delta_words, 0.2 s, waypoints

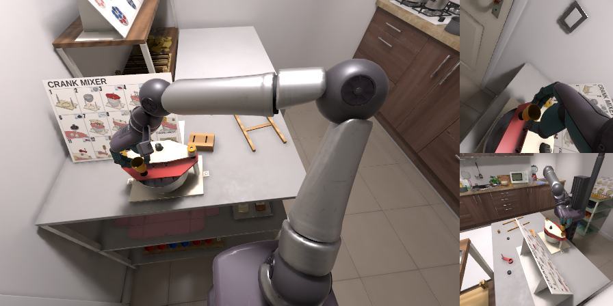R -263 460 332, -2 100 7, -99 -2 -12, 29, tips 14 23 124, 23 69 125, 6 67 125, -10 43 56, -22 42 51. Base. Camera 634, 0 78 62, 100 0 0

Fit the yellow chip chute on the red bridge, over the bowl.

R right 1 down 8 near 4 tipaway 4 close 15t500511497i500496499m500493498r500499500l500500500 B500500500
